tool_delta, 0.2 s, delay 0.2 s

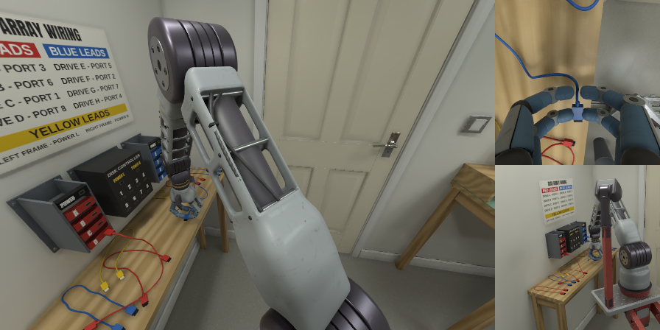R -240 541 513, 0 100 1, 100 0 -9, 7, tips 19 -11 131, 18 11 131, -18 14 131, -18 -14 131. Base. Camera 1414, 0 51 86, 100 0 0

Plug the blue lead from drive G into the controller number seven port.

R502469526499501547499t500500500i500500500m500484490r500518490 B500500500
